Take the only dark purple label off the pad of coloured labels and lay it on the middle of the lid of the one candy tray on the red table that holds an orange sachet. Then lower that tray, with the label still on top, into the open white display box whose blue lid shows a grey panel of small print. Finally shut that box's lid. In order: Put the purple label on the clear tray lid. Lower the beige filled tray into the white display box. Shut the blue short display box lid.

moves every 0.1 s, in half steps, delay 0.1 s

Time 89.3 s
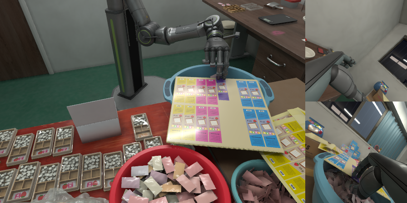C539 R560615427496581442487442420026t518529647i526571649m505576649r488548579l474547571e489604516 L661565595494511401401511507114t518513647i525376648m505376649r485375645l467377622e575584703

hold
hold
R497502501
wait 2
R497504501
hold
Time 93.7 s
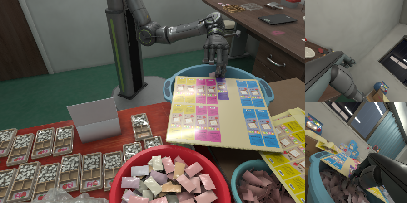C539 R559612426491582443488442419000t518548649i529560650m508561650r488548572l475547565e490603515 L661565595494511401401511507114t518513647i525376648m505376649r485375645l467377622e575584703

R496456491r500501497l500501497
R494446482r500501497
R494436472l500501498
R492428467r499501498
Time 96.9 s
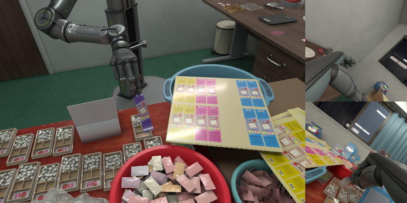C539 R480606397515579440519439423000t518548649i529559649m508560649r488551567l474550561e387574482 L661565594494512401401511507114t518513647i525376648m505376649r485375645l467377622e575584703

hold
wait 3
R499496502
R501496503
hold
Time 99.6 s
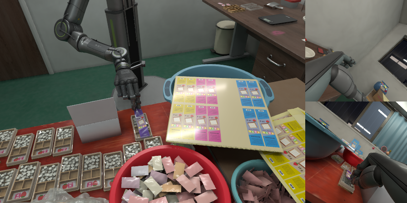C539 R476637413514579440520438424000t518548649i529560649m508560649r488551567l474550561e391593510 L661565595494512401401511507114t518513647i525376648m505376649r485375645l467377622e575584703

R497520505
hold
R499502502
hold
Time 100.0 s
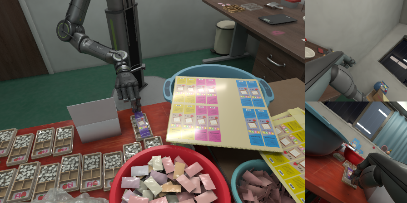C539 R476640414514579440520438424000t518548649i529559649m508560650r488551567l474550561e393595513 L661565595494512401401511507114t518513647i525376648m505376649r485375645l467377622e575584703

hold
hold
hold
R497502501512500503500t501518494i498491497
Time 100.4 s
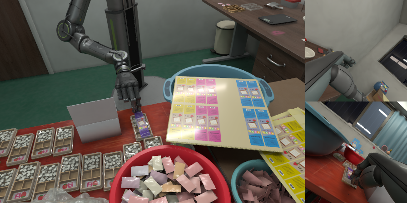C539 R476641414514579440520438424000t518548649i529559649m508560650r488551567l474550561e393595513 L661565595494512401401511507114t518513647i525376648m505376649r485375645l467377622e575584703

R498506503525500506500t501509496i499498499m500499498r500499502l501499502
R499506502535500508500t500493499i500513502m500512500r500499503l501499504
R499504497541500509500t500482499i501521501m500521500r500497510l501497507
R501500494541500509500t500478499i500521500m500522500l501498508
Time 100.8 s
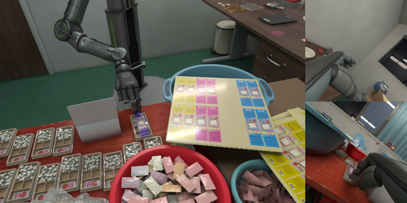C539 R476642415512587451521450416001t518547648i529565650m508566649r488550569l474548563e392593509 L661565595494512401401511507114t518513647i525376648m505376649r485375645l467377622e575584703

R500498493540500511500t500485500i499515499m500513500
R501498494540500511500i499506499m500504500l500500502
R500496496539500510500r500500502l500500501
R500496500528500508500l500500501
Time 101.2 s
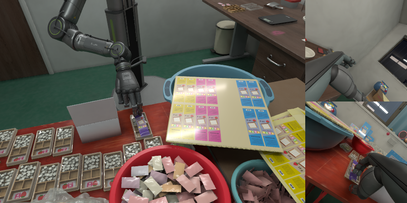C539 R476643414506596473524472407037t518528648i528583649m508583649r488548577l475546570e391587497 L661565594494512401401511507114t518513647i525376648m505376649r485375645l467377622e575584703

R497498505516500505500
R497498508
R497498508
hold
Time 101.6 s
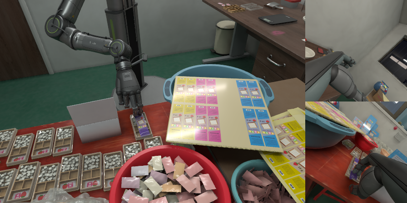C539 R476643415503598482524482405037t518528648i528583649m508583649r488548579l475546571e391583491 L661565594494512401401511507114t518513647i525376648m505376649r485375645l467377622e575584703

hold
hold
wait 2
R499478506t500497500i500504500m500504500
R497458512500498500500t500493500i500507500m500507500
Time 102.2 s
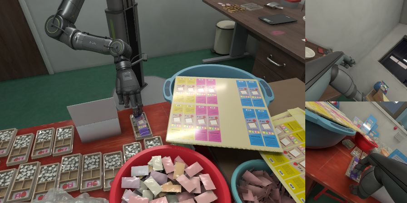C539 R475643416503598482524482405037t518528648i528583649m508583649r488548579l475546571e391584491 L661565595494512401401511507114t518513647i525376648m505376649r485375645l467377622e575584703

R498446515496490502500t500490500i500510500m500510500
R496452514494480506500t500489500i500511500m500511500
R498466511491470511500t500489500i500511500m500511500
R497480508490462513500t500489500i500511500m500511500
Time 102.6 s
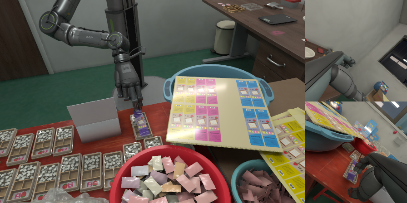C539 R475635418502598480531481407060t518517648i528595649m508595649r488548579l475546571e387579489 L661565595494512401401511507114t518513647i525376648m505376649r485375645l467377622e575584703

R500490507487460513500t500489500i500510500m500510500
R499494506487458513500
R499494506487458513500
R497494505486458515500
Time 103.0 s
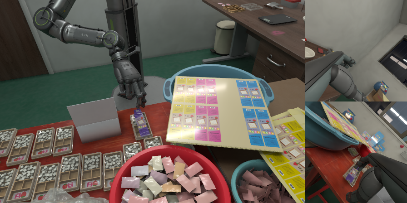C539 R475633418500596473554478419083t518505648i528606649m508606649r488548579l475546571e383575488 L661565594494512401401511507114t518513647i525376648m505376649r485375645l467377622e575584703

R499494506487458513500
R499494506487458513500
R497494508487458513500
R497494508487458513500
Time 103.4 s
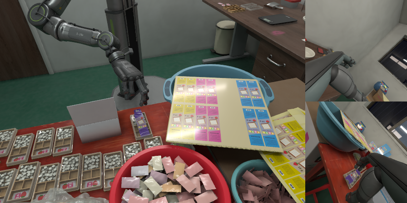C539 R475632419499594466574478436084t518505648i528606649m508607649r488548579l475546571e379570487 L661565594494512401401511507114t518513647i525376648m505376649r485375645l467377622e575584703

R497494505487458513500
R497494505487460513500
R497494505487460513500
R497494505487458513500
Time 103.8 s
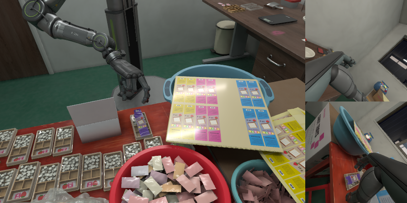C539 R475632419501591458589480458084t518505648i528606649m508607649r488548579l475546571e376566486 L661565594494512401401511507114t518513647i525376648m505376649r485375645l467377622e575584703

R497494505487458513500
R496494507487458513500
R496494507488458516500
R496496507488458516500
